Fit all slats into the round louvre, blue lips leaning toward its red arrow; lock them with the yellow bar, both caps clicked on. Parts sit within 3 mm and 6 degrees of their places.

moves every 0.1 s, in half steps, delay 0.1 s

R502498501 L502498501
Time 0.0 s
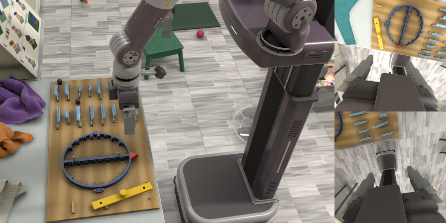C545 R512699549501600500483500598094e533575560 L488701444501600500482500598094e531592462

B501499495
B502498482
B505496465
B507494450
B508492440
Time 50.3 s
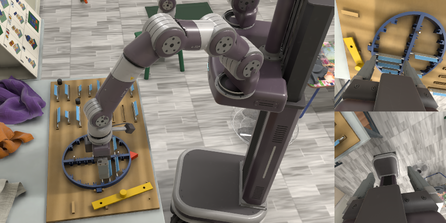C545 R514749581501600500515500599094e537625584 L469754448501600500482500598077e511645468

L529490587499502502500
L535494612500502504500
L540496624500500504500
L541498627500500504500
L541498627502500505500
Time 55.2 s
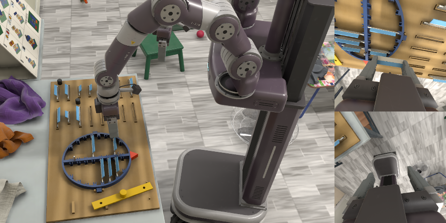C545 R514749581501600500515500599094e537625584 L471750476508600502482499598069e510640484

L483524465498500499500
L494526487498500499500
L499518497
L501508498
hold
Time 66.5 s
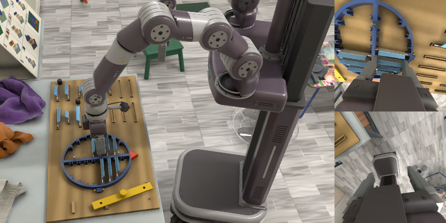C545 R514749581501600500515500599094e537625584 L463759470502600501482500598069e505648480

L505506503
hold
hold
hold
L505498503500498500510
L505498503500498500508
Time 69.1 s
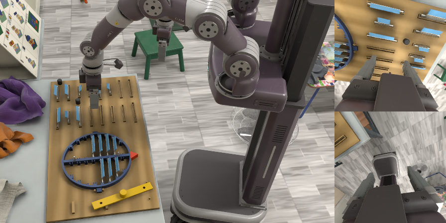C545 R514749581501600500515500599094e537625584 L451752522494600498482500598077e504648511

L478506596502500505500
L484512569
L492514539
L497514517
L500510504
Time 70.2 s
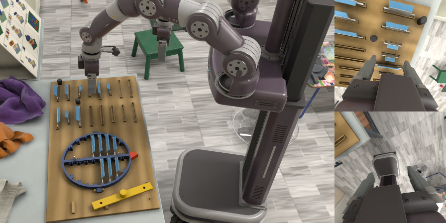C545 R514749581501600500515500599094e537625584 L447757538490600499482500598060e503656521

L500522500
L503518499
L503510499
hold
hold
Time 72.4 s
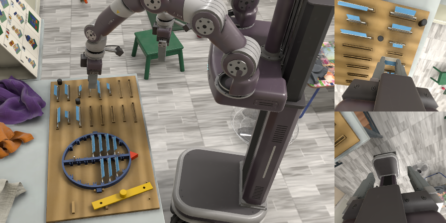C545 R514749581501600500515500599094e537625584 L451750530487599498483500598030e508645514

L558494386500498491500
L560500382499500490500
L562500383499500493500
L563498384499500493500
L562498383498500492500
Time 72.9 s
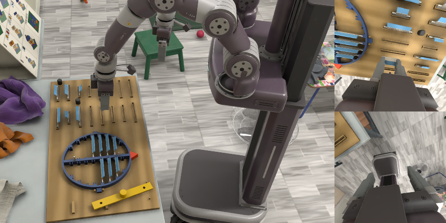C545 R514749581501600500515500599094e537625584 L466749499494600500483499598030e513636496

L561500385498500492500
L558504393499500493500
L548512412499500493500
L536520433
L522526462
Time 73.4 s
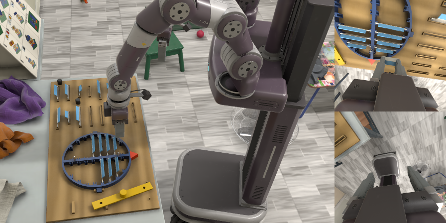C545 R514749581501600500515500599094e537625584 L481752470500600501483499599030e517636481

L511526485498500499500
L504518498
L503508499
hold
L502500501
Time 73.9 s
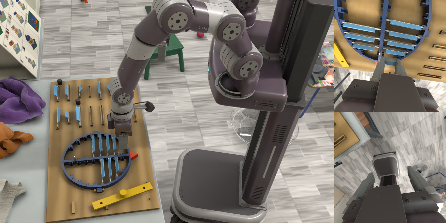C545 R514749581501600500515500599094e537625584 L482756468500600500483500599030e515638479

hold
hold
hold
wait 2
L502500501501500498500
L502504501501498498500
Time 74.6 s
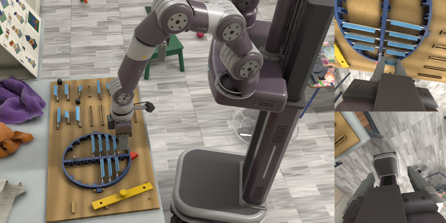C545 R514749581501600500515500599094e537625584 L482757468501600500483500598030e515639479

L502506501501498498500
L501506498
L501506498
L502508501
L503508502
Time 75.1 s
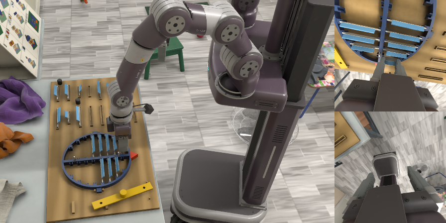C545 R514749581501600500515500599094e537625584 L482759468502600501482500598030e513641478

L505508503
L505506503
hold
hold
hold
L505498503501500498510
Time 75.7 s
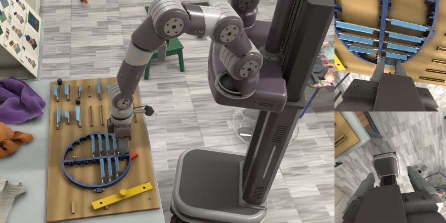C545 R514749581501600500515500599094e537625584 L482760468501600501482500598030e513642478

L505498503501500498505
hold
hold
hold
hold
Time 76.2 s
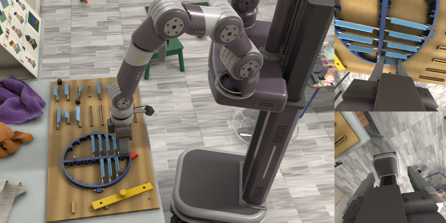C545 R514749581501600500515500599094e537625584 L482760468502600501482499598035e513642478

hold
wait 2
L502490501
L502480501
L502464501
L502454501
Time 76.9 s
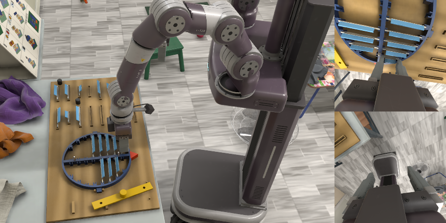C545 R514749581501600500515500599094e537625584 L482755468502600501482499598035e515639479

L502456501
L502466501
L502482501
L502494501
hold
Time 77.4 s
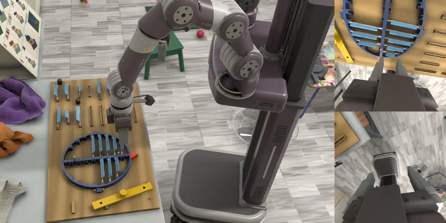C545 R514749581501600500515500599094e537625584 L482749468502600501482499598035e518634480

hold
B501500500
B508499500
L502498501 B521496501
L497500501498500499500 B536494503
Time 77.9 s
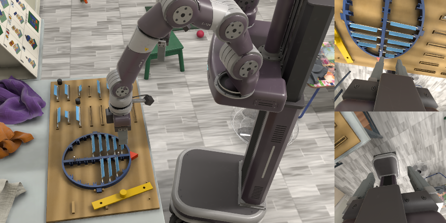C545 R510748582500600500514499599094e533625585 L478749469501600501482499598035e514634481

B547492503
B553491503
B554491504
B551492504
B543493503
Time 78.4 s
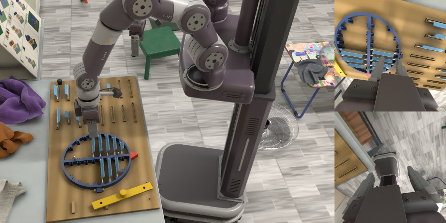C545 R480749590501600500513500599094e506625593 L450750477502600500481500598035e488634488

B530495502
B516497501
hold
hold
hold
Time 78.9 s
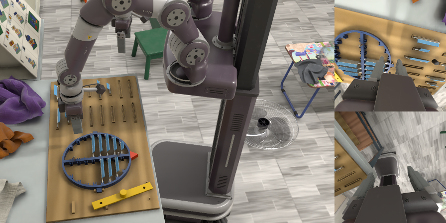C545 R476748592501600500513500599094e498625595 L446749478502600501480500598035e481634490

hold
hold
hold
L503496502
hold
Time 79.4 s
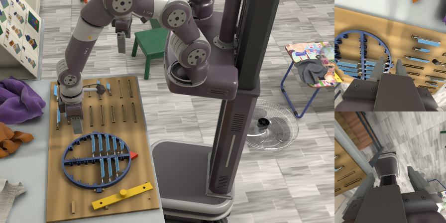C545 R475749592501600500513500599094e498625595 L445749478502600500480500598035e480634491

hold
L501498503500500500540
L500500509500500500540
L498500520501500498528
L494502543500500496500
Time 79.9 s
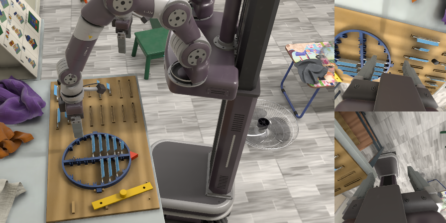C545 R475749592501600500513500599094e498625595 L444750480503600501480500598078e480635492

L488506567499502493500
L485510583499502493500
L486510586502500492500
L489512572502500492500
L491516552
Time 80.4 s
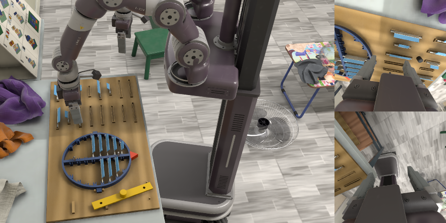C545 R475749592501600500513500599094e498625595 L441753500511599500481502598078e474638503

L494516531
L499514513
L502508504
L502504501501500498500
hold
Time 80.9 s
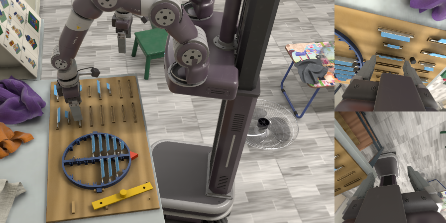C545 R475749592501600500513500599094e498625595 L440756504511599501481501598078e472641505

hold
hold
L500502500502502492500
L500508500504502484500
L500516500505500487500
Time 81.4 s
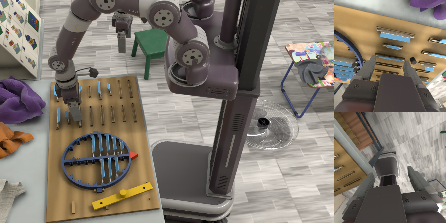C545 R475749592501600500513500599094e498625595 L440758504519598503482501598078e469644505

L500520500
L502516501501500498500
L503510502
L502506501
hold
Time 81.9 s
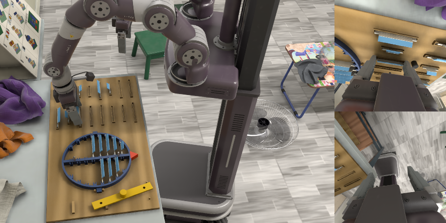C545 R475749592501600500513500599094e498625595 L439761504521598504482500598078e467648504

hold
hold
L502498501500500500486
hold
hold
hold
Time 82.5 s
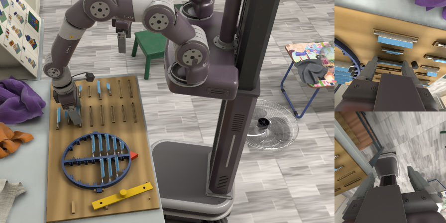C545 R475749592501600500513500599094e498625595 L439761504521598504482500598069e467648504

L502498501499500502492
hold
hold
L503484499
L503468499
L505452496500492500500
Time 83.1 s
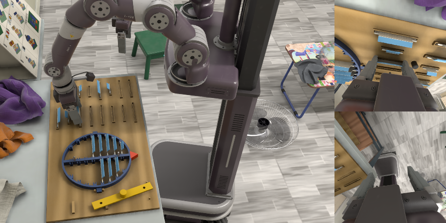C545 R475749592501600500513500599094e498625595 L439758504520598503482500598069e468645504

L507446488500478500500
L513458468499450502500
L521474450498424503500
L526486439497404505500
L525494431494394506500
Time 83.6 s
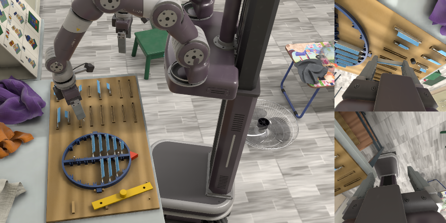C545 R475749592501600500513500599094e498625595 L443749496514598511441500580069e476637496

L526498430493392505500
L527498428492392502500
L528498426490392501500
L529498425491390500500
L529498425491390500500
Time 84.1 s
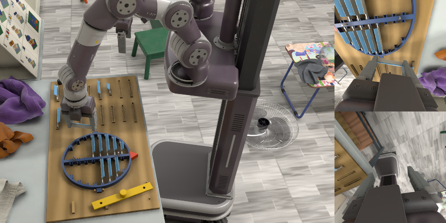C545 R475749592501600500513500599094e498625595 L449749476499599511401500490069e484633484

L531498425490390497500
L530498427491392495500
L530500427494392494500
L532500428495394493500
L531502433496400491500
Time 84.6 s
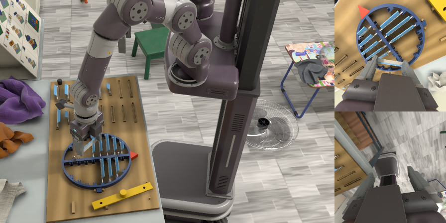C545 R475749592501600500513500599094e498625595 L458749453498600502468501405069e489633475

L524508445497418494500
L518518460498440496500
L511524476499466497500
L507526492498486499500
L503518499498496499500
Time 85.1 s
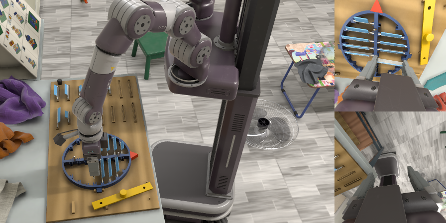C545 R475749592501600500513500599094e498625595 L462754443501600501516501401069e489639468

L502506501
hold
hold
hold
L501498503
hold
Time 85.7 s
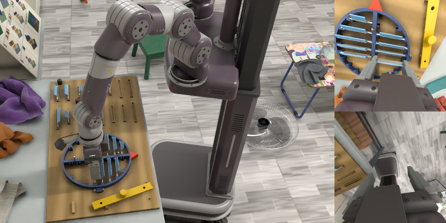C545 R475749592501600500513500599094e498625595 L462756443502600500517500401069e488640468

hold
hold
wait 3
L501498503501498503500
L501500503501498507500
L502500501498498508500
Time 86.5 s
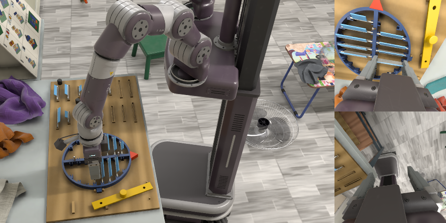C545 R475749592501600500513500599094e498625595 L462757443499600500518501402069e489639468

L502502501
L501504503
L500504504
L502506505
L503508502
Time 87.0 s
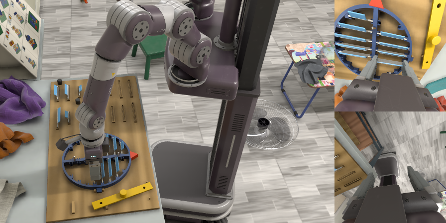C545 R475749592501600500513500599094e498625595 L461758444498600500519500402069e488640467

L504508500
L503508502
L505506503
hold
hold
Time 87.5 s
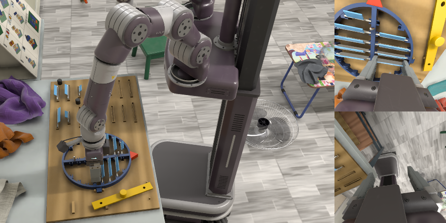C545 R475749592501600500513500599094e498625595 L462760444497600499518500402069e488642467

hold
hold
L503498502501500498510
L503498502501500498508
hold
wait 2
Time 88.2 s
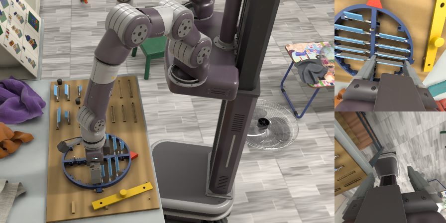C545 R475749592501600500513500599094e498625595 L462760444498600500518500402077e488642467

hold
hold
L502488501
L503478502
L502470504
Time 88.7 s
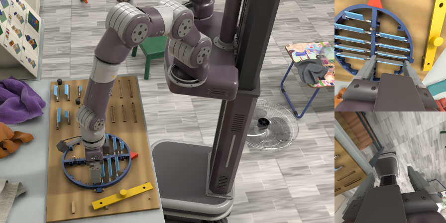C545 R475749592501600500513500599094e498625595 L462758444498600500518500402077e488640467

L499464506500506500500
L491470516500524500500
L483482530500546500500
L471492548499570497500
L464496560499590497500
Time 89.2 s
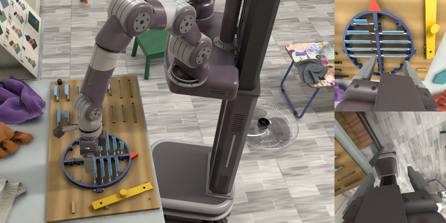C545 R475749592501600500513500599094e498625595 L458752450499600500485500401077e488636473

L458498566499602497500
L458498566499602497500
L458498566498602499500
L458498566498604499500
L457498568497604498500
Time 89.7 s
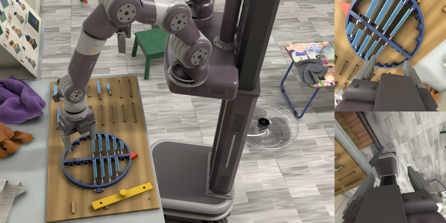C545 R475749592501600500513500599094e498625595 L446752467501600498410500457077e480637484

L457498568497604501500
L455498567499602502500
L455498567497602501500
L455498567496604502500
L455498567498602503500
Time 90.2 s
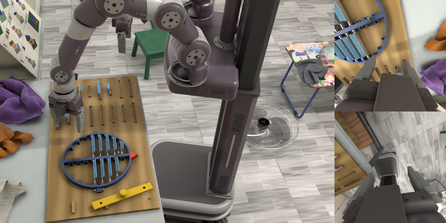C545 R475749592501600500513500599094e498625595 L434752486498600496414500551077e474638496

L456498565501600503500
L458498561501596503500
L467504550500578504500
L477508537501558503500
L487512523499532502500
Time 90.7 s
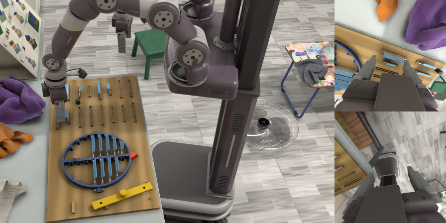C545 R475749592501600500513500599094e498625595 L424754500493600499476499597077e470642504

L495512509499514502500
L501508503
L502502501502500501500
hold
hold
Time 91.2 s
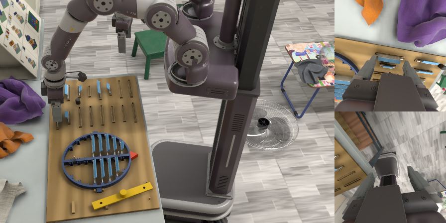C545 R475749592501600500513500599094e498625595 L423756502493600500482499598077e469643504

hold
L503504499499500511500
L504510498495500520500
L505514498496498516500
L503518502500498509500
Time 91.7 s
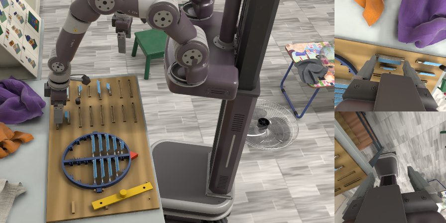C545 R475749592501600500513500599094e498625595 L423759501483598498482499598077e470643505

L502518501
L500512500
L503506499
hold
hold
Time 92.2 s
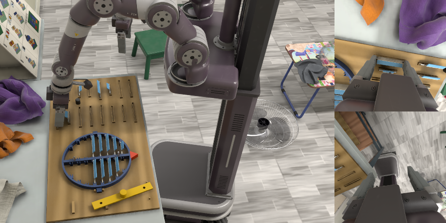C545 R475749592501600500513500599094e498625595 L423761501482598498482499598077e469645504

L502498501
L502498501500500500487
hold
L502498501
L502498501499500502492
